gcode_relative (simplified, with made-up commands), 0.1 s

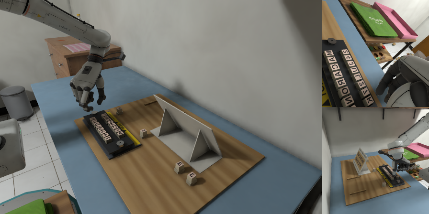R 486 -45 90, 0 0 -100, -82 -57 0, 21, tips 24 37 155, 24 96 157, 9 62 105, -14 57 94, -30 55 85. Base. Camera 295 -808 511, 51 71 -49, 82 -58 0

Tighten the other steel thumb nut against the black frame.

G91 G1 X-0.6 Y11.9 Z-3.7 A-0.1 B0.0 C5.3 S21.1
